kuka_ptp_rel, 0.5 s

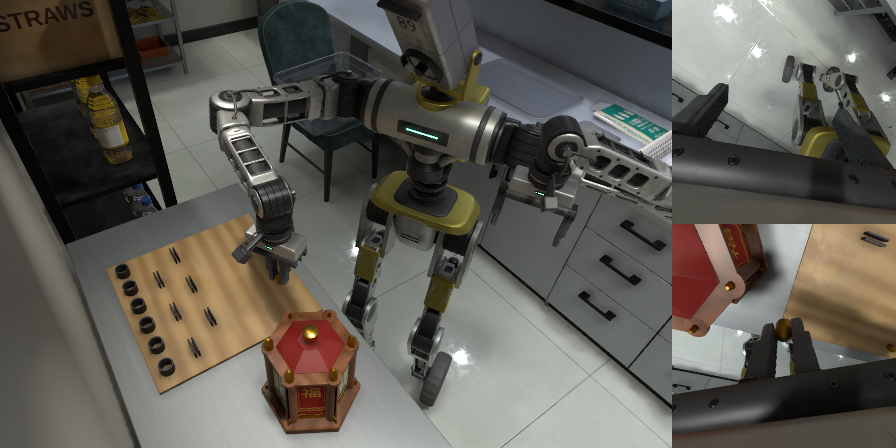R joints 98 33 -97 90 -83 88 54, 484 -140 237, -1 0 -100, 4 -100 0, 17. L joints 111 81 -70 143 126 -110 69, 220 271 354, 0 0 -100, 0 -100 0, 110. Torso joints 469. Base. Camera 1013 260 1010, -64 -33 -69, -48 88 3

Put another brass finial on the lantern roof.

R: PTP_REL {A1 -2.51, A2 -12.44, A3 0.15, A4 -16.45, A5 -0.46, A6 -0.61, A7 -3.93}
R: GRIP(0.0)
